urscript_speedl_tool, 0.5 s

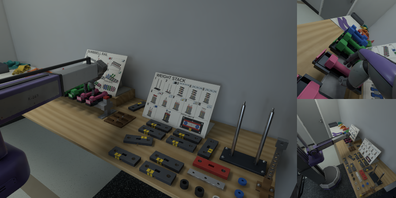R -387 518 1220, 0 100 -1, -82 0 57, 38, tips 15 21 122, 24 74 123, 6 74 123, -8 30 75, -18 32 65. Base. Camera 630, 1 41 91, 100 -2 0

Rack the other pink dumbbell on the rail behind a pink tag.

speedl(in_tool([0.030, -0.001, -0.055, 0.00, 0.00, 0.00]), a=5)
rq_move(150)
set_thumb([0.000, 0.000, 0.000])
set_index([0.000, 0.000, 0.000])
set_middle([0.000, 0.000, 0.000])
set_ring([0.000, 0.000, 0.000])
set_little([0.000, 0.000, 0.003])
set_base([0.000, 0.000, 0.000])
